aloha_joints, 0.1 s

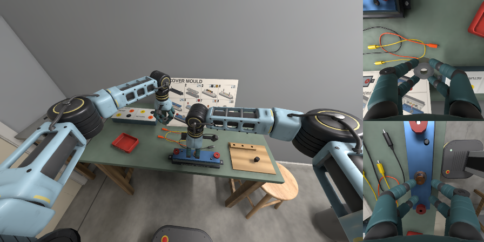R joints 91 19 -101 95 -90 79 77, 440 -13 95, 0 0 -100, -100 0 0, 27, tips 19 -21 131, 19 22 131, -19 18 130, -19 -18 130. L joints 89 20 -91 57 -90 88 125, 600 144 136, 0 0 -100, 4 100 0, 17, tips 19 17 130, 19 -16 130, -19 -15 129, -19 16 129. Torso joints 688. Base. Camera 137 9 591, 71 7 -70, 10 -100 0
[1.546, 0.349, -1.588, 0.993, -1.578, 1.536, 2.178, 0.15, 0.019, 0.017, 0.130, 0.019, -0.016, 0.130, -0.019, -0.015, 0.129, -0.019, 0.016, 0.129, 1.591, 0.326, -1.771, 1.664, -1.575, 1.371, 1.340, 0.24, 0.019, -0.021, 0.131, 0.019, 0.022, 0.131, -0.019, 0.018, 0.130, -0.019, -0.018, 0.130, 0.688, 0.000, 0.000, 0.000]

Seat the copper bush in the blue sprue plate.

[1.546, 0.349, -1.587, 0.992, -1.578, 1.536, 2.178, 0.02, 0.016, -0.001, 0.122, 0.024, 0.017, 0.110, -0.014, 0.014, 0.112, -0.014, -0.018, 0.108, 1.591, 0.338, -1.775, 1.711, -1.583, 1.369, 1.376, 0.24, 0.019, -0.021, 0.131, 0.019, 0.022, 0.131, -0.019, 0.020, 0.130, -0.019, -0.020, 0.130, 0.688, 0.000, 0.000, 0.000]
